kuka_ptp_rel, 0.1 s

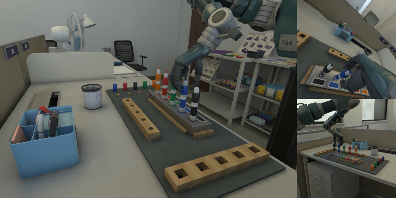R joints 115 31 -126 122 -122 70 -66, 502 -68 133, 0 0 -100, 97 -25 0, 33, tips 15 23 124, 24 71 125, 6 71 125, -10 40 66, -21 39 59. Torso joints 623. Base. Camera 840 393 304, -38 -85 -36, -92 40 3

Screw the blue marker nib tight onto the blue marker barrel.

PTP_REL {A1 -0.76, A2 3.02, A3 0.85, A4 -0.17, A5 -0.26, A6 -4.75, A7 -9.45}
GRIP(33.7)
